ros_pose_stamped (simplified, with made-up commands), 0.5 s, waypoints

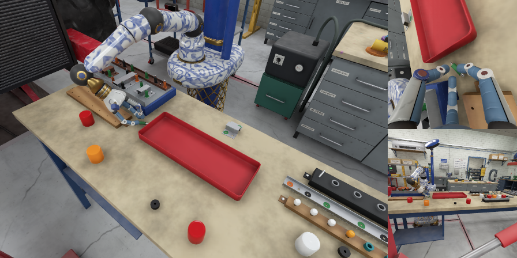R 585 134 -5, -38 59 -72, 39 -61 -70, 19, tips 0 -15 147, 16 9 146, -16 9 147. Base. Camera 999 683 611, -58 -39 -71, -60 80 5
pose: {position: {x: 0.5854, y: 0.1336, z: -0.0045}, orientation: {x: -0.890, y: -0.260, z: 0.106, w: 0.360}}
gripper: {position: 0.0189}
thumb: {thumb_x: 0.0000, thumb_y: -0.0150, thumb_z: 0.1472}
index: {index_x: 0.0162, index_y: 0.0093, index_z: 0.1463}
middle: {middle_x: -0.0162, middle_y: 0.0094, middle_z: 0.1465}
base: {forward: 0.0000, left: 0.0000, turn_left: 0.000}

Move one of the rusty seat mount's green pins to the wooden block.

pose: {position: {x: 0.5814, y: 0.1389, z: -0.0220}, orientation: {x: -0.890, y: -0.255, z: 0.107, w: 0.364}}
gripper: {position: 0.0196}
thumb: {thumb_x: 0.0000, thumb_y: -0.0148, thumb_z: 0.1472}
index: {index_x: 0.0163, index_y: 0.0093, index_z: 0.1463}
middle: {middle_x: -0.0163, middle_y: 0.0095, middle_z: 0.1465}
base: {forward: 0.0000, left: -0.0001, turn_left: 0.000}
